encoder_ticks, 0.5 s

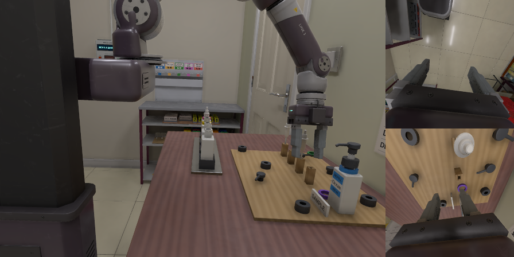R joints 88 34 57 52 -20 40 108, 25 -622 104, -23 2 -97, -1 -100 -2, 48. L joints 9 28 3 109 0 40 -9, 442 245 273, 0 0 -100, 0 100 0, 94. Torso joints 841. Base. Camera -554 -312 310, 97 -2 -25, -1 -100 4
3051,2437,2694,2641,1816,2507,3281,48,2146,2365,2086,3289,2049,2501,1949,94,841,0,0,2048

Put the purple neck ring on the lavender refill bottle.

3111,2652,2579,2483,1813,2574,3333,48,2147,2366,2086,3289,2049,2500,1948,94,841,0,0,2048
